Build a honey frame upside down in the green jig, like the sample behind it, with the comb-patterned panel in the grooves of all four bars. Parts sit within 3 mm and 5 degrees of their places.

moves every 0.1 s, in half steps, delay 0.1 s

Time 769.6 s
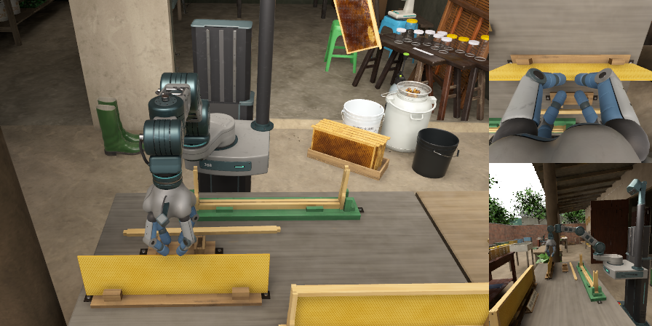C533 R465669423501600493427505568030t500475658i524500657m500524657r476500657e462611499

R500544496
R500536498
R500526500
R500516500
hold
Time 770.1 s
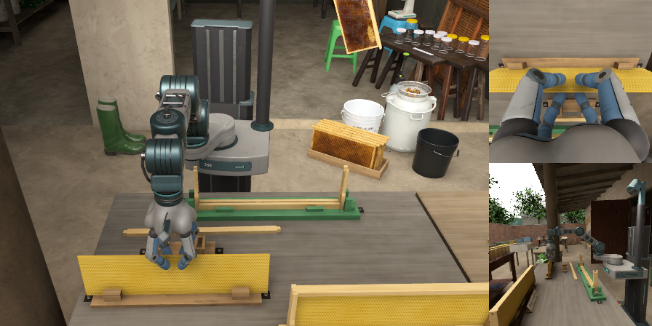C533 R465678422500600494427505568030t500475658i524500657m500524657r476500657e462612498

hold
hold
Rt500505500i496500500m500496500r504500500
hold
Rt500505500i496500500m500496500r505500500
Rt500505500i496500500m500496500r505500500
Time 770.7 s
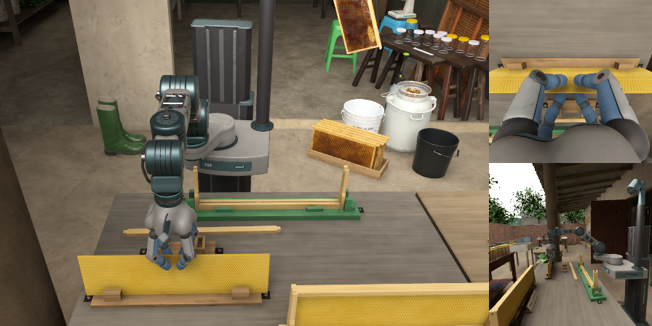C533 R465679422501600493427505568021t500480658i521500657m500521657r479500657e462612498

Rt500505500i496500500m500496500r505500500
Rt500505500i496500500m500496500r505500500
Rt500505500i496500500m500495500r505500500
Rt500505500i496500500m500495500r505500500
Rt500501500i495500500m500495500r500500499
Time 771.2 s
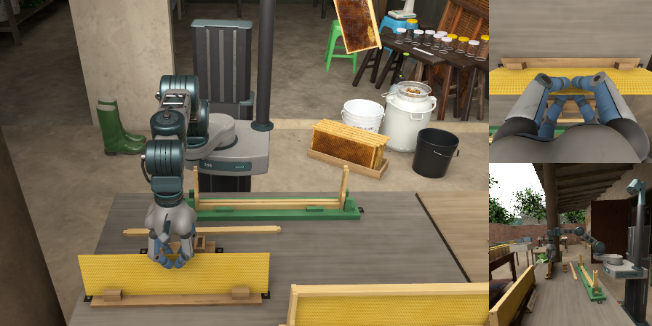C533 R465679422501600493427505568009t500487658i516500657m500515657r485500658e462612498

Ri495500500m500501500r499500500
Rt500503499i499500500m500498499r502500499
Rt500508497i494500497m500492496r510500496
Rt500512494i487500492m500484492r517500492
Rt500513492i483500489m500480489r519500489
R500496500m500482490r518500490
R500490500
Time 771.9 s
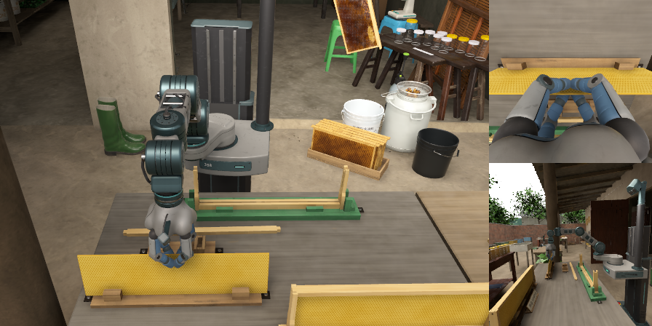C533 R465679422501600493427505568004t500489657i511500657m500512657r488500657e462612498

R500478500502500500500i485500491
R500466498504500500500
R500462496506500500500
R498462492508500502500e529518469
R500470494508500502500e547516467
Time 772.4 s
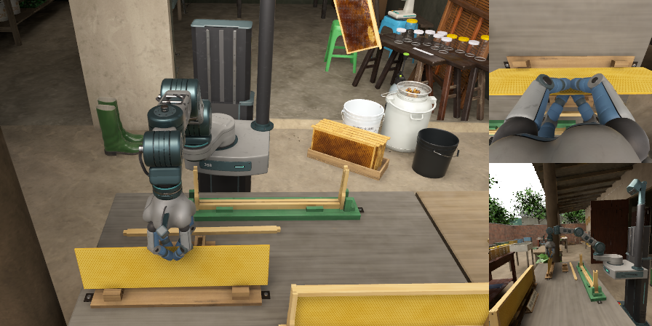C533 R464672421500600496427503568004t500489657i511500656m500512657r488500657e463613496

R506480496506500500500e534516479
R504488500e510514488
hold
hold
R504500500
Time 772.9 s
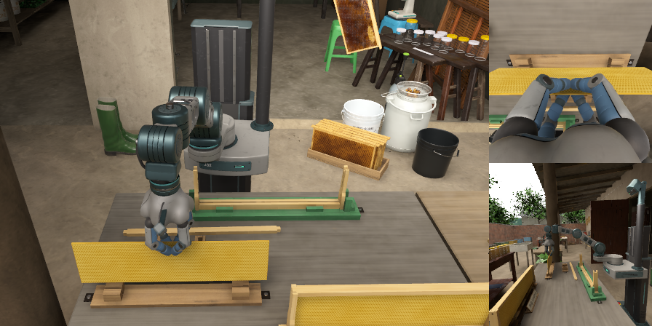C533 R464668421500600500427500569004t500489657i511500656m500512657r488500657e469617491

hold
hold
hold
B496500500
B487500500
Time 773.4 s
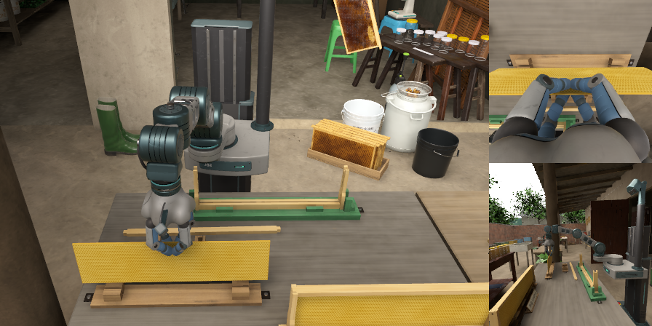C533 R465668421500600500427500568004t500489657i511500656m500512657r488500657e469616491

B479500500
B480500500
hold
hold
hold
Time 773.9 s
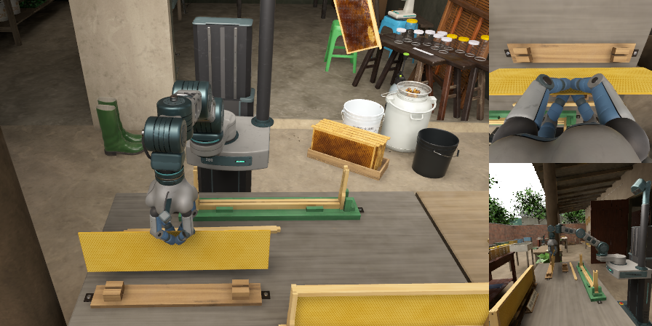C533 R465668428500600500427500568004t500489657i511500656m500512657r488500657e470616499

hold
hold
hold
hold
hold
R502490504
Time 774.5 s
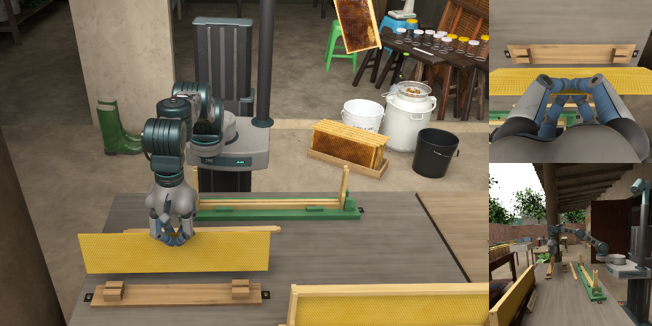C533 R465668428500600500427500568004t500489657i511500656m500512657r488500657e469616499

R506480510500500498500
R519468526
R533460541t500512494m499483489r517499490
R547456559m499483489r517499490
R558454573i484499491m499483490r517499491
